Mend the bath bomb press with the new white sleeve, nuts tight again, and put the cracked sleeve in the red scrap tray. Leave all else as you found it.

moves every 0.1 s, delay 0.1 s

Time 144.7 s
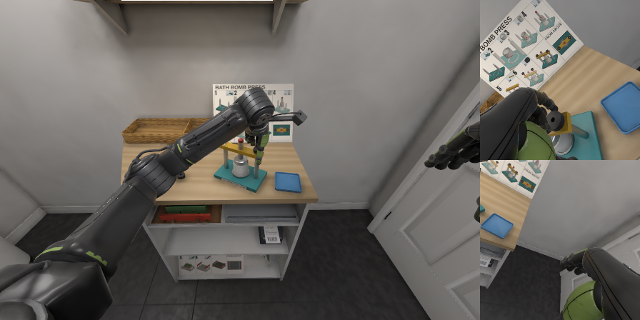C537 R582547298500600500531500595096t515488623i521606624m504606625r487607622l472604602e627533230 L516583369500600500484500401049t515493624i514403624m506456574r490460566l479461559e446570327

L499499487i499514501
L508500500i499512501
L508501517i498504500
L500501530i498499500
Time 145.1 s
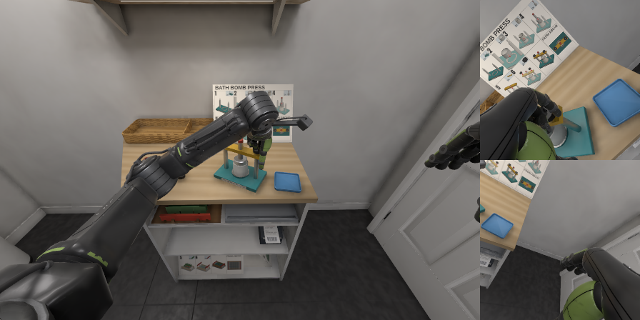C537 R582547298500600500531500595096t515488623i521606624m504606625r487607622l472604602e627533231 L518583365500600500483500401042t515493624i517416625m506456574r490460566l479461559e448571328

L490499533i498497500
L483497528i499497500
L486497515i500498500
L494498504
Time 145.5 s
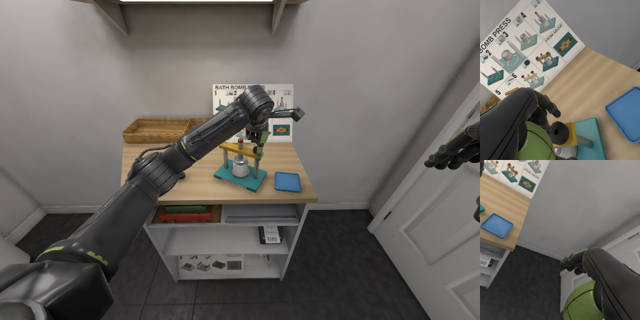C537 R582547298500600500531500595096t515488623i521606624m504606625r487607622l472604602e627534230 L515583378499600500483500401043t515493624i515414626m506456574r490460566l479461559e447568328

hold
hold
hold
hold
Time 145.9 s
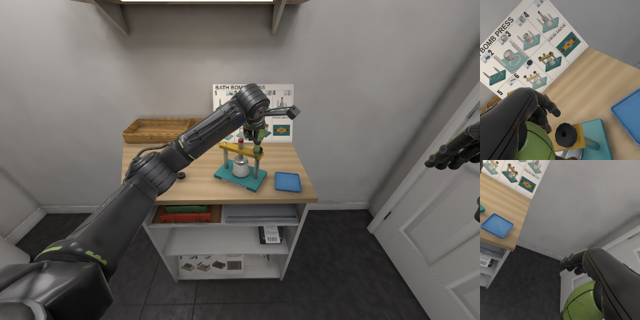C537 R582547298500600500531500595096t515488623i521606624m504606625r487607622l472604602e627534230 L514583379500600500483500401043t515493624i515414626m506456574r490460566l479461559e447568328

L497500487500496500500e497500500
L498501476500491500500
L507501476500489500500
L515500480500490500500
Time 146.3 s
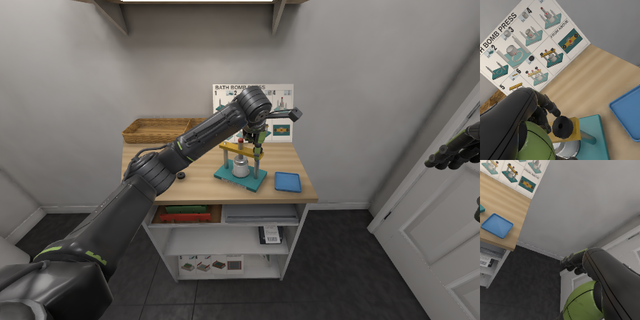C537 R582547298500600500531500595096t515488623i521606624m504606625r487607622l472604602e627534230 L514583374500600500489500401043t515493624i515413626m506456574r490460566l479461559e446569328

L513499479500490500500i501507500
L505499477499490500500i501512501e507497500
L493499479499490500500i499516501e496493501
L483499486500489500500i498516501e490489502
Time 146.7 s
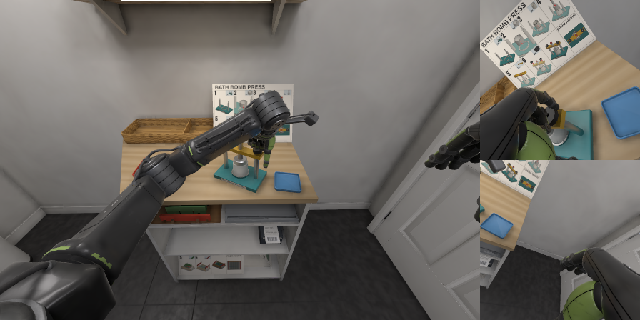C537 R582547298500600500531500595096t515488623i521606624m504606625r487607622l472604602e626533229 L519584366500600500504500400048t515493624i518404624m506456574r490460566l479461559e451569327

L478499499500488501500i496509500e489487502
L483500509499489500500i499499500e494485502
L493499517499489500500i499495500e502483502
L502499520500490500500i500494500e508484501
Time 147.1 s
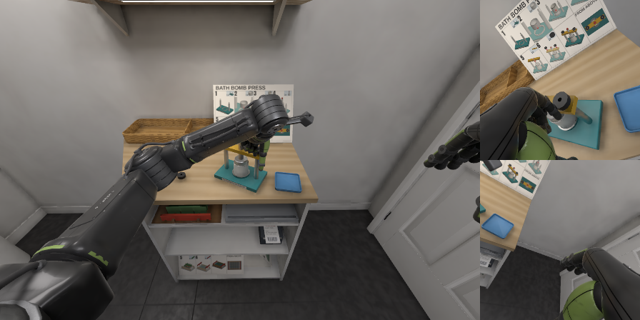C537 R582547298500600500531500595096t515488623i521606624m504606625r487607622l472604602e627533231 L513584365500600501520501402040t515493624i515420625m506456574r490460566l479461559e448564329

L511498517500494500500e513485500
L515497515i501495500e517486500
L508498519i503499500
L498498522
